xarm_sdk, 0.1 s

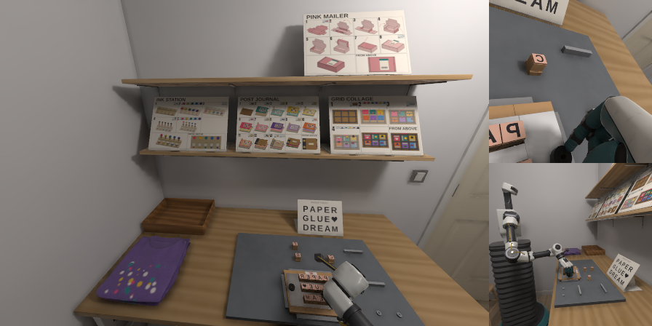R 371 -509 60, 1 -1 -100, 42 -91 1, 8, tips 16 31 124, 15 64 125, 6 44 62, -10 42 56, -22 41 51. Base. Camera 79 -31 757, 90 -24 -37, -26 -96 0
arm.set_servo_cartesian([370.8, -509.5, 59.8, 179.4, -0.2, 25.0])
arm.set_gripper_position(72)
arm.move_thumb(15.6, 30.9, 124.0)
arm.move_index(15.1, 63.7, 125.4)
arm.move_middle(6.4, 44.4, 62.5)
arm.move_ring(-10.3, 42.0, 56.4)
arm.move_little(-21.5, 40.9, 51.3)
base.move(0.0, 0.0, 0.0)

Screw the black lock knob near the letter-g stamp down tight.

arm.set_servo_cartesian([372.2, -507.6, 60.6, 179.0, 0.0, -3.0])
arm.set_gripper_position(0)
arm.move_thumb(17.9, 42.7, 120.9)
arm.move_index(17.2, 48.8, 120.7)
arm.move_middle(6.4, 44.5, 62.5)
arm.move_ring(-10.5, 42.3, 56.2)
arm.move_little(-21.1, 40.9, 51.2)
